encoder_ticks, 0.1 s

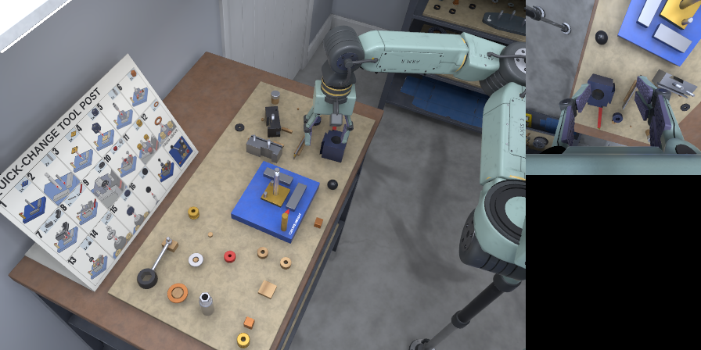R joints 80 107 -74 113 -68 97 -80, 624 -146 110, 0 1 -100, 90 44 1, 73. Torso joints 584. Base. Camera 421 551 906, 28 -53 -80, -87 -48 1
2961,3262,1206,3330,1274,3153,1138,73,584,0,0,2048

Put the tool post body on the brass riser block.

3006,3259,1179,3331,1260,3135,1233,73,584,0,0,2048
